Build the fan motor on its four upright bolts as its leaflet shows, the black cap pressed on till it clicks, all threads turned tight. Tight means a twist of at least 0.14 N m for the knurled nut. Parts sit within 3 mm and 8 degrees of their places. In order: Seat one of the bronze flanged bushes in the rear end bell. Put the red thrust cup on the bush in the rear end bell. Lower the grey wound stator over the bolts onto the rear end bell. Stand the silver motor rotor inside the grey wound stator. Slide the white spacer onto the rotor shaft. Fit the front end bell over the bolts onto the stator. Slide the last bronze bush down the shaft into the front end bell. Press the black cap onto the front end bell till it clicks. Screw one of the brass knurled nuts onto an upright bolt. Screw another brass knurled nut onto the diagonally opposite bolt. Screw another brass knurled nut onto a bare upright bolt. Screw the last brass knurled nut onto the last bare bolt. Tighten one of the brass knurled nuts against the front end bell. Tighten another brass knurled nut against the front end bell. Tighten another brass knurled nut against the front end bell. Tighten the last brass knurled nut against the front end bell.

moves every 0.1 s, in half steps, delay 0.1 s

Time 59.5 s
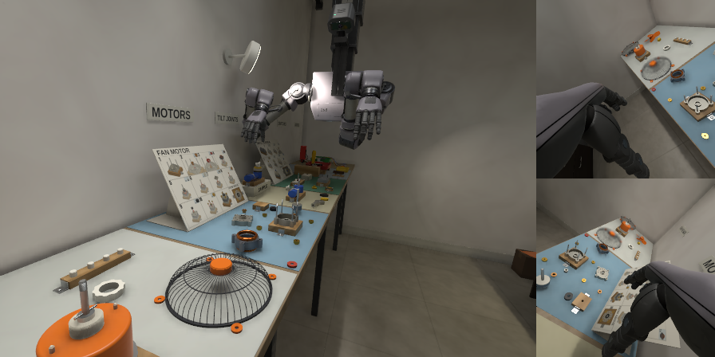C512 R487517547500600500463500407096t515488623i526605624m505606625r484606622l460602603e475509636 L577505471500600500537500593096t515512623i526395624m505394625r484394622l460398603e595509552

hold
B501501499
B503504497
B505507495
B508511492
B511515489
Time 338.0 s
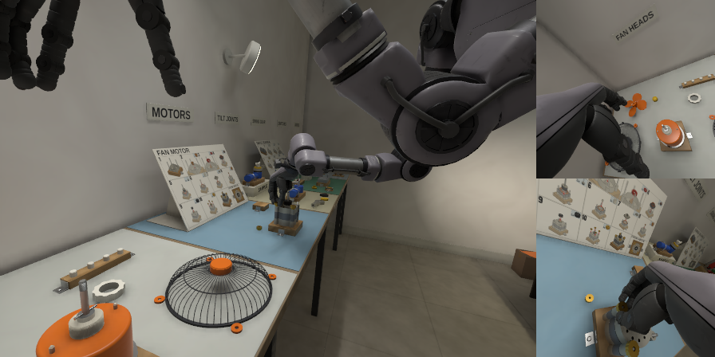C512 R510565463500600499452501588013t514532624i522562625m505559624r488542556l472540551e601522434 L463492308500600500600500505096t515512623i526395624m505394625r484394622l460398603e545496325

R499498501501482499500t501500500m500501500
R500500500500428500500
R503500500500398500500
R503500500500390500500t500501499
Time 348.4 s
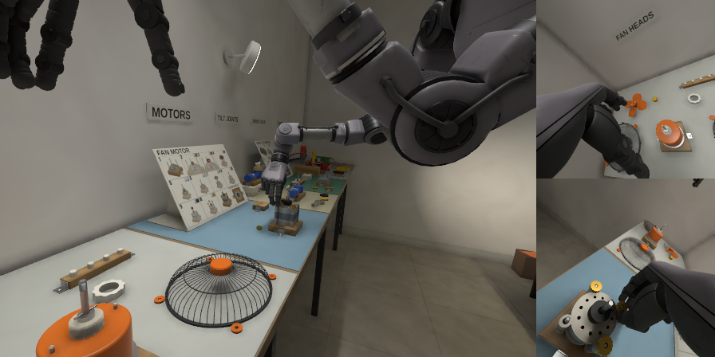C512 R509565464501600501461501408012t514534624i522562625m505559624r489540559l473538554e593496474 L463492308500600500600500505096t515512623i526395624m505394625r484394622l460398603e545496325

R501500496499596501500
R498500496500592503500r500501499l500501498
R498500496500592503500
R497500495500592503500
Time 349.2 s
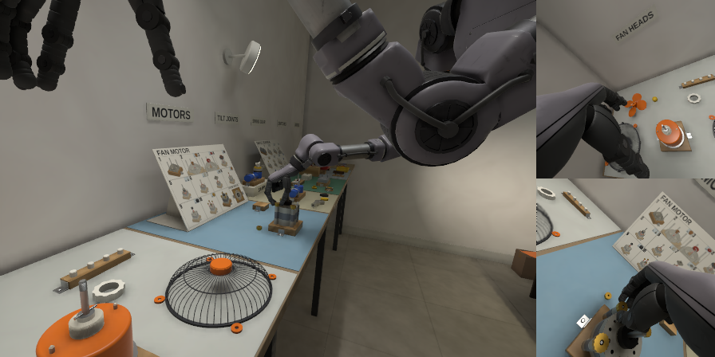C512 R510565463501600499404501527012t513533624i522561625m505559624r488542556l472540551e614508459 L463492308500600500600500505096t515512623i526395624m505394625r484394622l460398603e545496325

R497498497501566501500t502500500i500502500m500501500r500499501
Rt502500500i500502500
Ri500502500m500500499
Rt501499499i500503500m500501499
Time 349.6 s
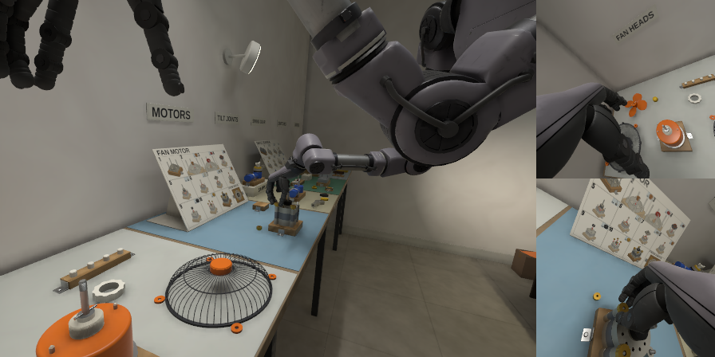C512 R509565463499600499427500568016t513531624i522563625m505561625r488542557l472540551e610518444 L463492308500600500600500505096t515512623i526395624m505394625r484394622l460398603e545496325

R497496500i500501500
R499480501m500501500
R494468500t500498500i500501500m500502500
R472490499501498499500t500494501i500505500m500506501r500499503l500499503
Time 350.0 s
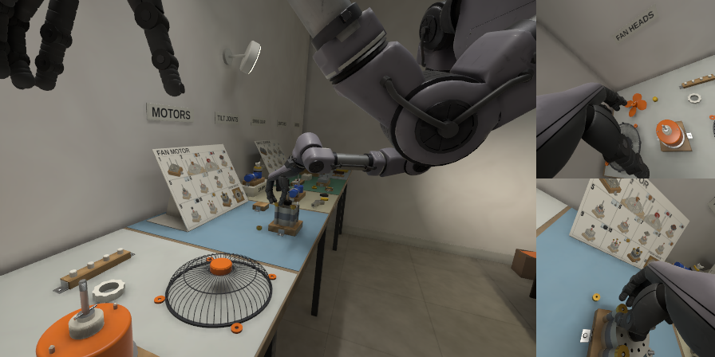C512 R509563463499600500427500568018t514530624i522564625m505562624r488542557l472540551e610517445 L463492308500600500600500505096t515512623i526395624m505394625r484394622l460398603e545496325

R447520496500496500500t500494501i501506500m500507501r500499505l500499504
R449556494499496499500r500498506l500499505
R470576497t501498500r500499505l500499505
R490572499m500501500r500500504l500499504
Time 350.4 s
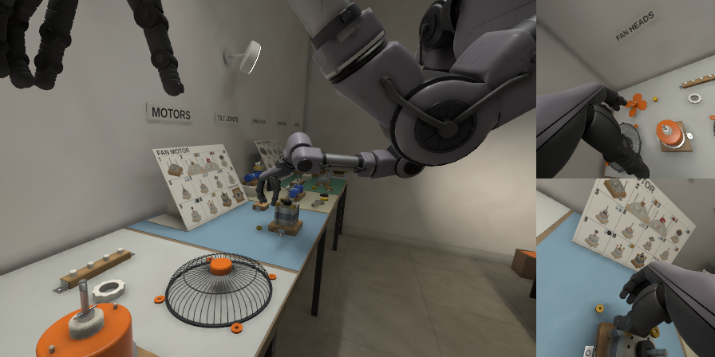C512 R500566463500600500426500567030t514525625i523570625m505569625r489541562l473539555e601520440 L463492308500600500600500505096t515512623i526395624m505394625r484394622l460398603e545496325

R499550499m500501500
R500524500l500500502
Rr500500501l500500501
hold
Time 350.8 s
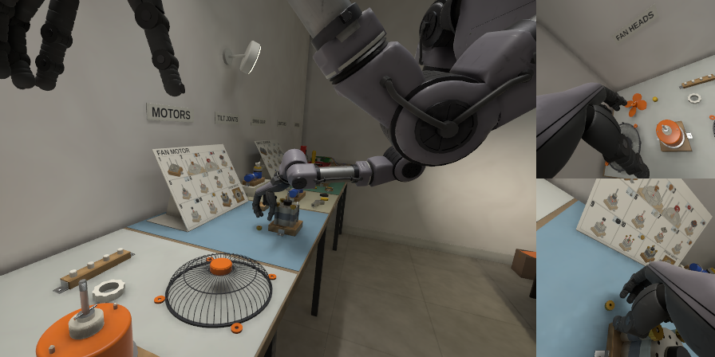C512 R499577462501600500425501567032t515524624i523571625m505570625r489540565l473538559e598522436 L463492308500600500600500505096t515512623i526395624m505394625r484394622l460398603e545496325

hold
R489512498501498501500
R476524497
R477530496
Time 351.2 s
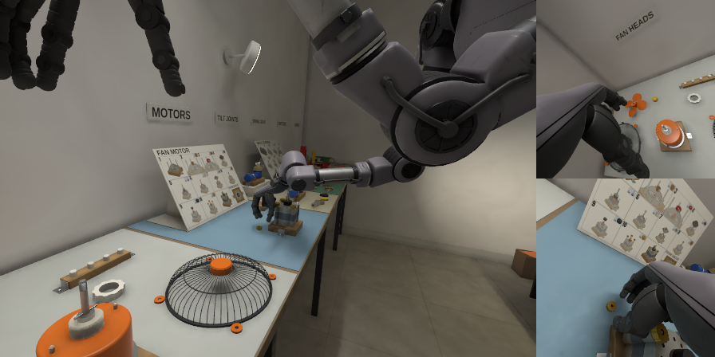C512 R498578462500600500425500566032t515524624i523571625m505570625r489540566l473538559e598522435 L463492308500600500600500505096t515512623i526395624m505394625r484394622l460398603e545496325

R486530498t500502500i500499500m500499500
R496532499t500501500
R499526499t500506499i500498499m500498499r500500499l500500499
R500514500t500501500i500499500m500499500r500499500l500500501
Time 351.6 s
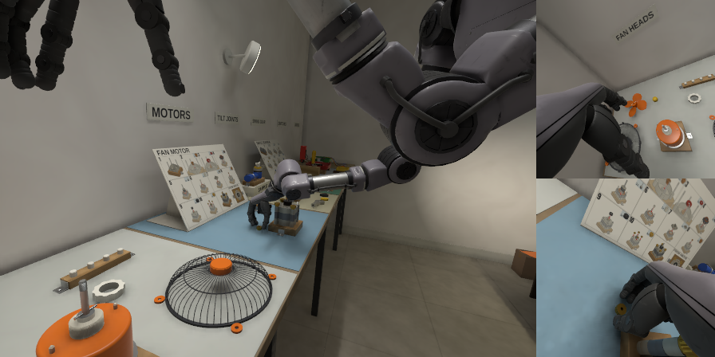C512 R495586462500600500425500566030t515525624i523570625m505570625r489540566l473538559e593523432 L463492308500600500600500505096t515512623i526395624m505394625r484394622l460398603e545496325

Rl500500501
Rt500504499i500498500m500498500r500500499l500500499
Rt500500501i500500501m500499500r500501500l500500499
Rt500503500i500497500m500496500
Rt500502500i500496500m500496500r500500501l500500501
Rt500505500i499494500m500496501
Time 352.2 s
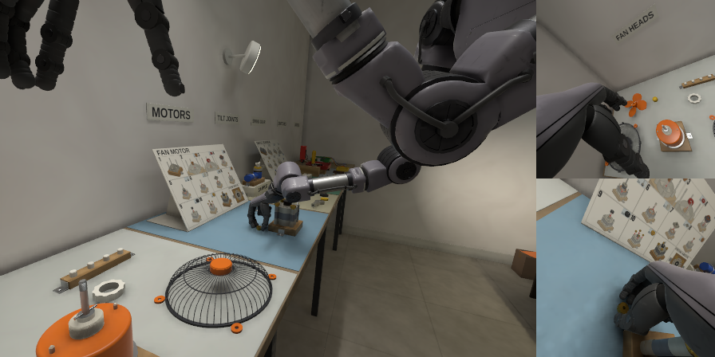C512 R495587462500600500425500566024t515528624i522568626m505567625r489540566l473538559e592523431 L463492308500600500600500505096t515512623i526395624m505394625r484394622l460398603e545496325

Ri500495500m500496500
Rt500503500i500495500m500495500
Rt500504500i499494500m500494500
Rt500499500i499494500m500500499
